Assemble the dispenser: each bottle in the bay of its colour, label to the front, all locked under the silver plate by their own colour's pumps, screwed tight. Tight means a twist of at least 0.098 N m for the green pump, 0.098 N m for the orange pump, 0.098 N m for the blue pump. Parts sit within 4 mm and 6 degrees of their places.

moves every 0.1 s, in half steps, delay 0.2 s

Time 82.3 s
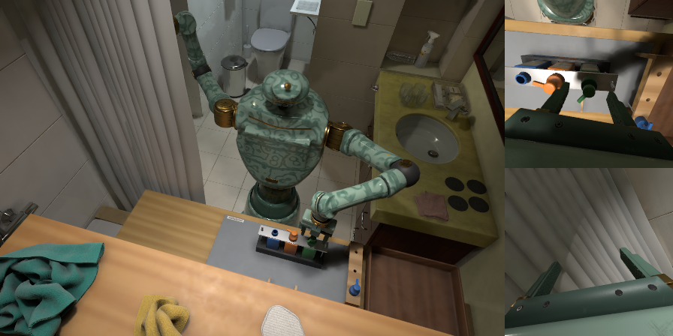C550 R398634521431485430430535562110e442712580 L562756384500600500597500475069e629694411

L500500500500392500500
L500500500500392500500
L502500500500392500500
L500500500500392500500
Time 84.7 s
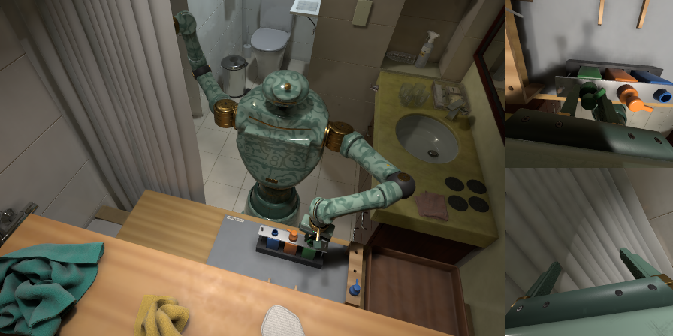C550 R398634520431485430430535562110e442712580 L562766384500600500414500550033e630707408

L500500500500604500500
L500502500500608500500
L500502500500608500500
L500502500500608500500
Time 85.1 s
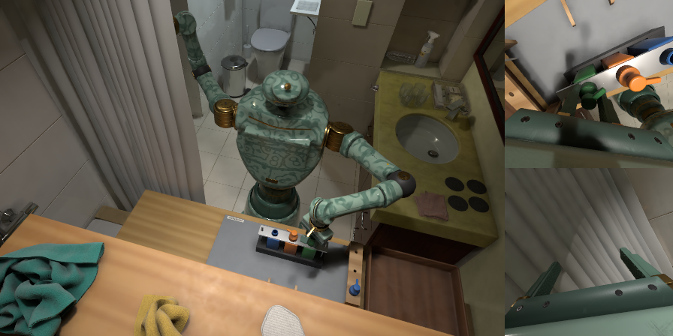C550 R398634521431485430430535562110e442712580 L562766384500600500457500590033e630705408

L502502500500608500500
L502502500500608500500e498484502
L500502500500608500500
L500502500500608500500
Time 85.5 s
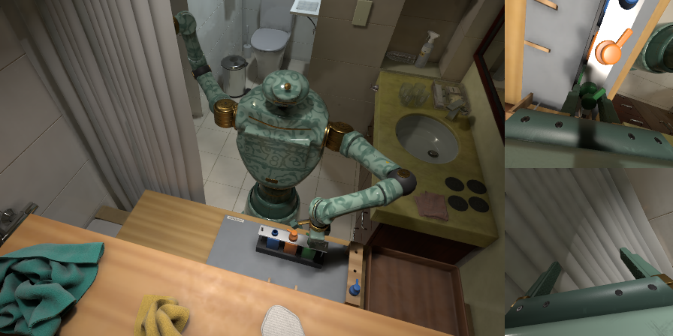C550 R397634521431485430430535562110e442712580 L562766384500600500542500591033e629702409

L500502500500608500500
L500502500500608500500
L500502500500608500500
L500502500500608500500
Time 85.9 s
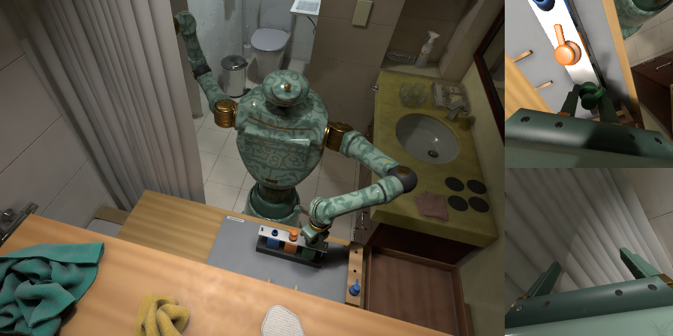C550 R398634521431485430430535562110e442712580 L562767384501600500589500545033e629699409

L500502500500604500500
L500502500500596500500
L500502500500572500500
L500502500500548500537
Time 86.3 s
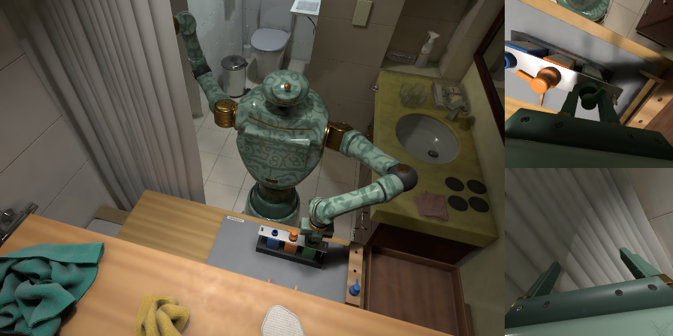C550 R398634521431485430430535562110e442712580 L562767384501600499596499472033e628697409

L500502500500524500500
hold
hold
hold
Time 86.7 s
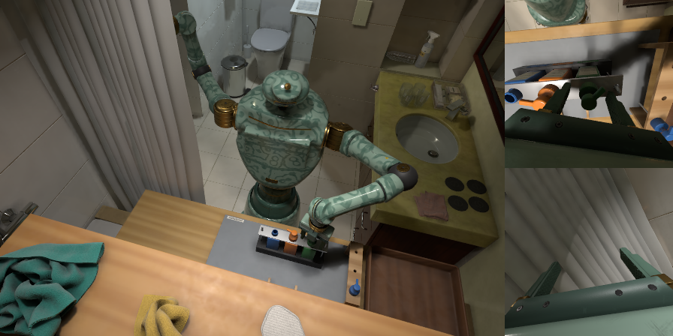C550 R398634520431485430430535562110e442712580 L562767384501600499583499444070e628697409

hold
L502486500
L502474502500496500500
L502468502500480500500
L500470502500460500500e500482506
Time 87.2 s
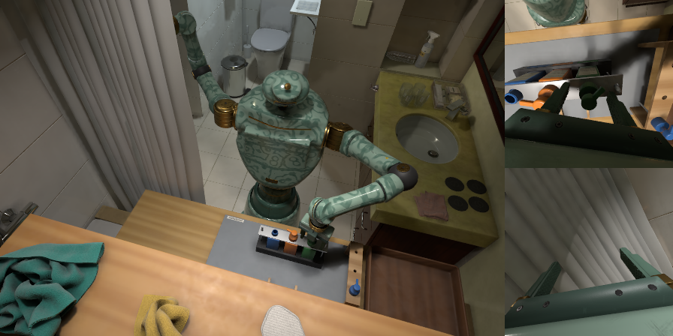C550 R398634520431485430430535562110e442712580 L562764384500600499584499445070e628696410

L500480500500434500500
L500492500500410500500
L500500500500396500500
L500500500500392500500
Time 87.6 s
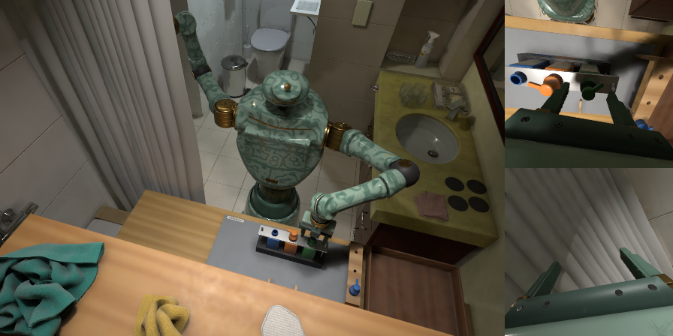C550 R397634521431485430430535562110e442712580 L562760384501600500599499486070e629694410

L500500500500390500500
L500500500500390500500
L500500500500390500500
L500498500498388500500
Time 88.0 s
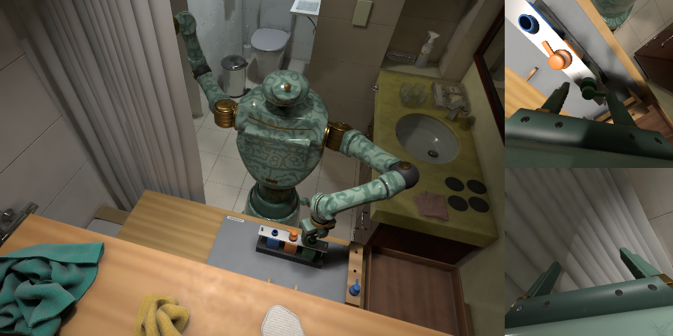C550 R398634520431485430430535562110e442712580 L562760384501600500586499552070e629697410

L500500500498388500500
L500498500500390500500
L500500502500390502500
L500500500498390500500
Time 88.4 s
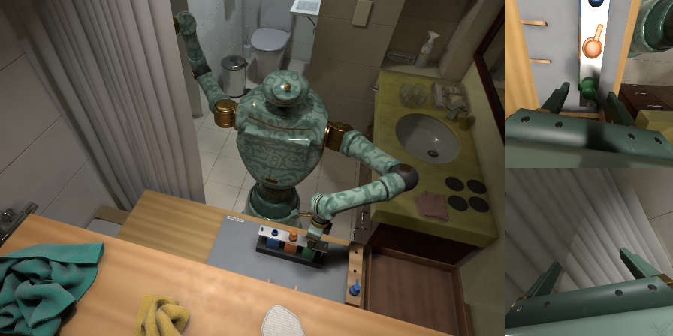C550 R398634520431485430430535562110e442712580 L562760384501600500513500599070e629699409

L502500500500390500500e502504500
L500500500500390500500
L500498500500390500500
L500500502500390500500
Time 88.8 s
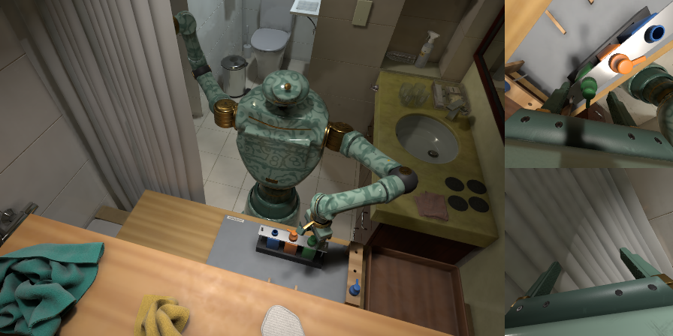C550 R398634520431485430430535562110e442712580 L563760384500600500439500579070e630701409

L500500500500390500500
L500500500500390500500
L500500500500390500500
L500498502500390500500
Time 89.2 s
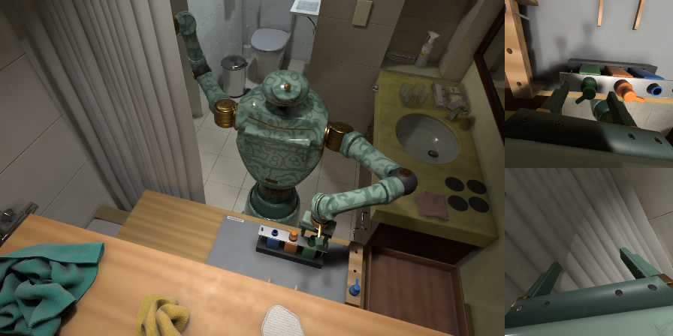C550 R398634520431485430430535562110e442712580 L562760384500600500401500512070e630704409

L500498502500390500500
L500500500500390500500
L500500500500390498500
L500502500500390500500
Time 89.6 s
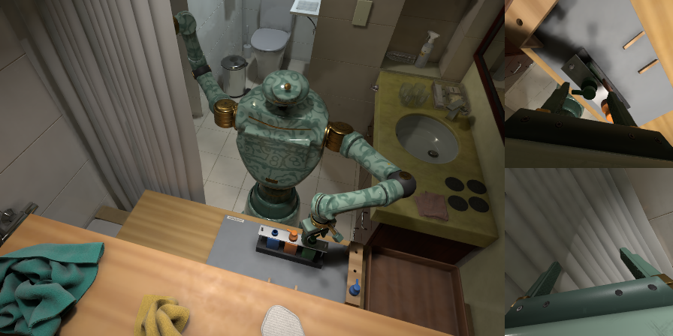C550 R398634520431485430430535562110e442712580 L563760384500600500416500446070e631708408

L500512500500396500500
L500524500500408500500
L500530500500428500500
L500528502500450500460
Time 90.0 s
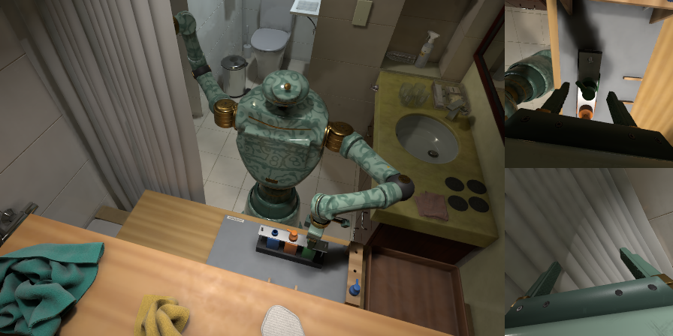C550 R398634521431485430430535562110e442712580 L563763384500600500484500401070e630712408

L500518502500472500460
L500506500500490500467
L500500500
hold
